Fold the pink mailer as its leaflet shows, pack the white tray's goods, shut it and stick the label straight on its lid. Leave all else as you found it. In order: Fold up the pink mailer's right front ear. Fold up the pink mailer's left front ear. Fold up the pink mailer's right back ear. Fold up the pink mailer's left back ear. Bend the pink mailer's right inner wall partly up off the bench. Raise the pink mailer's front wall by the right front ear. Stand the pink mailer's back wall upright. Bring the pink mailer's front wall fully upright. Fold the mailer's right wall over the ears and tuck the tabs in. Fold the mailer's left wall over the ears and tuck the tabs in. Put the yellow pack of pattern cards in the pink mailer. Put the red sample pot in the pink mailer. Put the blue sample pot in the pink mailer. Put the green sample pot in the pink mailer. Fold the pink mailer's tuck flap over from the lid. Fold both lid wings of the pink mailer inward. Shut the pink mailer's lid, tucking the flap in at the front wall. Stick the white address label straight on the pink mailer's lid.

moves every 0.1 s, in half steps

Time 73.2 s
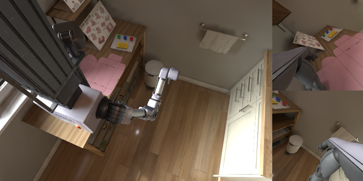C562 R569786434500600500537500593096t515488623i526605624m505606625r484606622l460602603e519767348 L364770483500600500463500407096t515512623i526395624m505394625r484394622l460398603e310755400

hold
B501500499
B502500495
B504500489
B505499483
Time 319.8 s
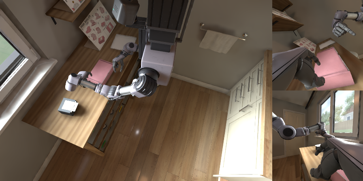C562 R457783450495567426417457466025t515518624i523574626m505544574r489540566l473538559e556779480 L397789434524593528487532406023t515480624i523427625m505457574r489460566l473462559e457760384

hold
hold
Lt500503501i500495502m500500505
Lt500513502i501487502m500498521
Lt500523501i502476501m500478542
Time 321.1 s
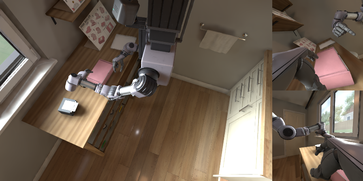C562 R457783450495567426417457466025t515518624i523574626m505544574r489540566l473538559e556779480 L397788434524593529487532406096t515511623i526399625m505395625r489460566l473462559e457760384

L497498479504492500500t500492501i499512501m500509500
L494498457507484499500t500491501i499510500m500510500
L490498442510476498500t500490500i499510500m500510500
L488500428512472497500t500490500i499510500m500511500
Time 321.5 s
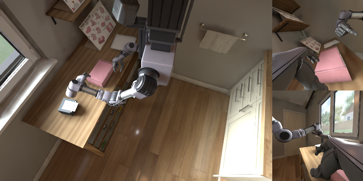C562 R457783450495567426417457466025t515518624i523574626m505544574r489540566l473538559e556779480 L395788424520591537501538408074t515499624i524413625m505408625r489460566l473462559e460765374

L489498421515470496500t500489500i499511500m500511500
L489498421515468496500t500489500i499511500m500511500
L490498420515468496500t500488500i500505500m500511500
L489498421515470496500t500489500i500504500m500510500
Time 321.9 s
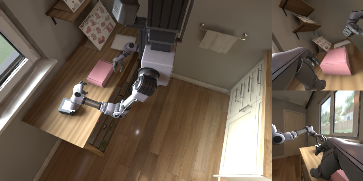C562 R457783450495567426417457466025t515518624i523574626m505544574r489540566l473538559e556779480 L392787407512585551523548415048t515485624i523423625m505422625r489460566l473462559e467770353

L489498421515468496500t500497500i500503500m500505500
L488498423514468498500t500497500m500503500
L489498421514468498500
L489498421515468496500t501488498i500506499m500506499r500500498l500500499
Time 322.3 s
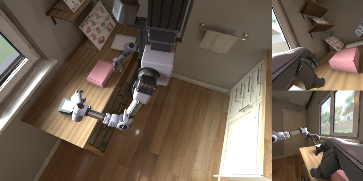C562 R457783450495567426417456466025t515518624i523574626m505544574r489540566l473538559e556779480 L389786390500579561543555429040t515481624i523427625m505426625r489460566l473462559e476769333

L489498421515468496500t500499500i500501500m500501500r500500501l500500501
L491498422514468498500t500495500i500502500m500502500r500499500l500501500
L491498422514468498500t499504501i500497501m500497501r500500501l500500501
L489500421515468496500i500498500
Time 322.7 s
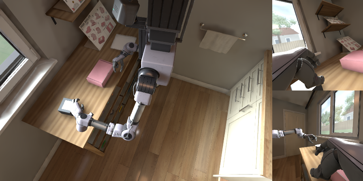C562 R457783450495567426417457466025t515518624i523574626m505544574r489540566l473538559e556779480 L387785376488573567558560445033t515477624i523428625m505428625r489460566l473463559e484763315

L488500423515468496500
L490498424514468498500
L490498424514470498500
L490498429512472497500
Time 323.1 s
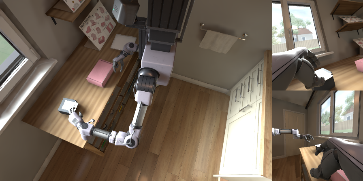C562 R457783450495567426417456466025t515518624i523574626m505544574r489540566l473538559e556779480 L384784357472565571571564470038t515479624i523427625m505426625r489460566l473462560e490754301

L489498439512474497500
L494498457510480498500
L498500472504488500500
L497500488
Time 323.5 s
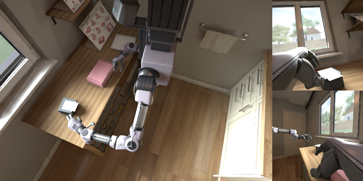C562 R457783450495567426417457466025t515518624i523574626m505544574r489540566l473538559e556779480 L382784348463561570575564483038t515479624i523427625m505426626r489460566l473462560e493748296

hold
L500500500501500498500
L502500501
L502500501500500500500
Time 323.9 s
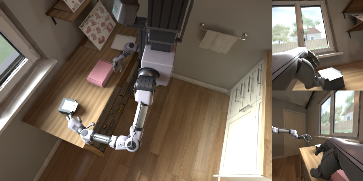C562 R457783449495567426417457466025t515518624i523574626m505544574r489540566l473538559e556779480 L382784348463561570575564483038t515479624i523427625m505426626r489460566l473462560e493748295

hold
hold
L499506506501500503500
L498512514503502504500
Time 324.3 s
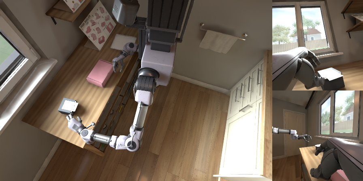C562 R457783449495567426417456466025t515518624i523574626m505544574r489540566l473538559e556779480 L382785349463561570574565483038t515479624i523427625m505426626r489460566l473462560e493748296

L496524527505504507500
L495534538508506511500
L495542547510508511500
L496544549512508512500
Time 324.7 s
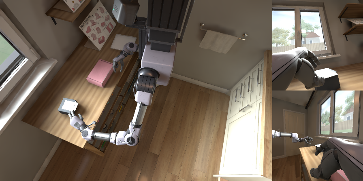C562 R457783449495567426417457466025t515518624i523574626m505544574r489540566l473538559e556779480 L381792358462553576568572484038t515479624i523427625m505426626r489460566l473462560e490758306

L494544548512508512500
L492538545508506511500
L485528540505504507500
L482520533505504504500
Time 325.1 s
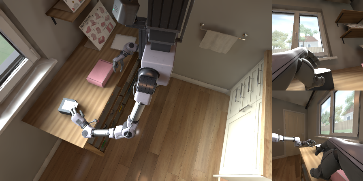C562 R457783450495567426417457466025t515518624i523574626m505544574r489540566l473538559e556779480 L379800367462545581562577486038t515479624i523427625m505426626r489460566l473462560e485766319

L476512526
L474508521
L476504517
L479504516
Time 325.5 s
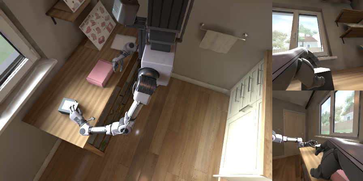C562 R457783450495567426417457466025t515518624i523574626m505544574r489540566l473538559e556779480 L373801372462544581562578486038t515479624i523427625m505426626r489460566l473462560e478767326

L485502513
L491502509
hold
L497500501
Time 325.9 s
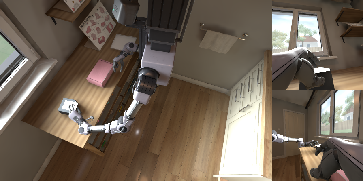C562 R457783450495567426417457466025t515518624i523574626m505544574r489540566l473538559e556779480 L372802374462545581562577486038t515479624i523427625m505426626r489460566l473462560e476767328

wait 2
Lt500498500i500502500m500502500
Lt500494500i500505500m500505500
Lm500505500
Lt500495500i500505500m500506500
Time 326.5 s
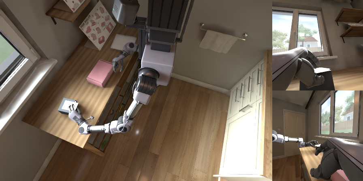C562 R457783450495567426417457466025t515518624i523574626m505544574r489540566l473538559e556779480 L371801374462545581562577486029t515475624i522431625m505430626r489460566l473462560e476767328

Lt500496500i500505500m500506500
Lt500496500i500505500m500506500
Lt500496500i500505500m500506500
Lt500496500i500505500m500506500
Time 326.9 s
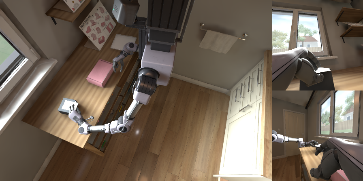C562 R457783450495567426417457466025t515518624i523574626m505544574r489540566l473538559e556779480 L371801374462545581562577486020t515471624i522436625m505437626r489460566l473462560e476767328

Lt500496500i500505500m500506500
Lt500495500i500505500m500501499
Lt500495500i500505500
Lt500495500i499505500
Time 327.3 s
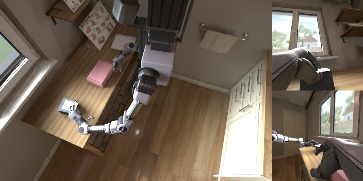C562 R457783450495567426417457466025t515518624i523574626m505544574r489540566l473538559e556779480 L371801374462545581562578486009t515465625i521443625m505439626r489460566l473462560e476767328

Lt500495500i499506500
Lt500495500i500505500m500501500
Lt500495500
Lt500496498i500503499m500502499l500500499
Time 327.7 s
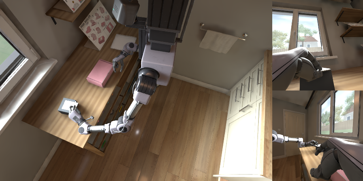C562 R457783449495567426417457466025t515518624i523574626m505544574r489540566l473538559e556779480 L372801374462545581562578486004t515461625i521447626m505438626r489460566l473462560e476767328

Lt501491496i500506497m500505497r500499498l500500498
Lt501487494i499508496m500508496r500500497l500500497
Lt501493497i500505497m500505498r500500497
Lt501492497i499506497m500505498r500500497l500500498
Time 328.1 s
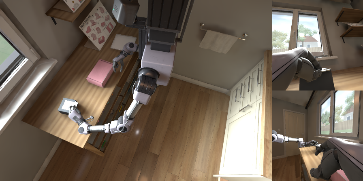C562 R457783450495567426417456466025t515518624i523574626m505544574r489540566l473538559e556779480 L371801374462544581561578486000t515458623i521447625m505440625r489460563l473462557e476767328

Lt502491497i499508497m500506498r500500497l500500498
Lt502490496r500500497l500500498
Lr500500497l500500498
Li499509497r500499497l500500498
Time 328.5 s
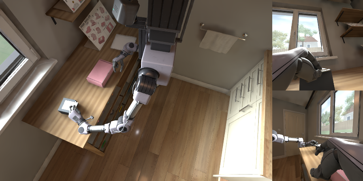C562 R457783450495567426417456466025t515518624i523574626m505544574r489540566l473538559e556779480 L371801374462544581561578486000t515458623i521447625m505440625r489460559l473462555e476767328

L503500499l500499498
L504494497
L504486497r500499498l500499498
L506478496
